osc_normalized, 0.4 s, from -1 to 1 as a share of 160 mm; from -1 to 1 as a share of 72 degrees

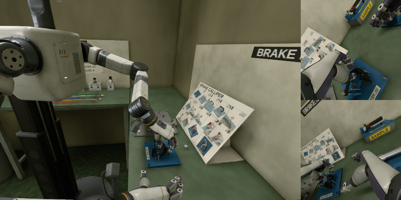R 538 -264 84, 18 91 -36, 98 -20 0, 96, tips 15 -12 123, 21 106 124, 4 106 125, -13 107 122, -28 104 102. L 563 -100 54, 12 11 -99, -96 25 -9, 17, tips 15 -31 124, 24 -63 126, 6 -62 125, -10 -41 64, -21 -39 57. Base. Camera 520 -575 474, -6 93 -37, 100 8 2

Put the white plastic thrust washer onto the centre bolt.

[0.000, 0.000, 0.000, 0.000, 0.000, 0.000, -1.00, 0.000, 0.000, 0.000, 0.000, 0.000, 0.000, 0.000, 0.000, 0.000, 0.000, 0.000, 0.000, 0.000, 0.000, 0.000, -0.002, 0.000, 0.086, -0.001, -0.002, 0.001, 0.65, 0.000, 0.000, 0.000, 0.000, 0.000, 0.000, 0.000, 0.000, 0.000, 0.001, -0.001, 0.006, 0.000, 0.000, 0.000, 0.000, 0.000, 0.000]
